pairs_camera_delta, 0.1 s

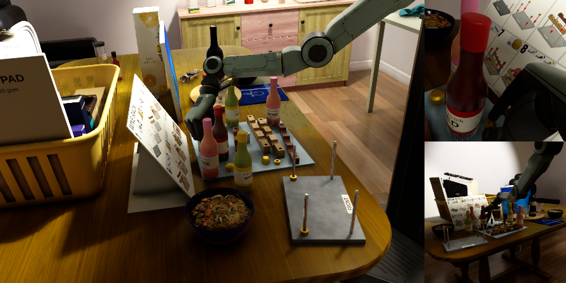R -8 6 1286, 29 94 19, -76 35 -55, 4, tips 19 39 149, 22 71 151, 8 53 80, -13 50 70. Base. Camera 666, -6 -88 -47

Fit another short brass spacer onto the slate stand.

position x=+17 y=-28 z=+8 rotation rx=-0.7 ry=+0.7 rz=+0.1 grip=-4 thumb thumb_x=+2 thumb_y=+7 thumb_z=-2 index index_x=+1 index_y=-6 index_z=-2 middle middle_x=+0 middle_y=+0 middle_z=-1 ring ring_x=+0 ring_y=+0 ring_z=+0
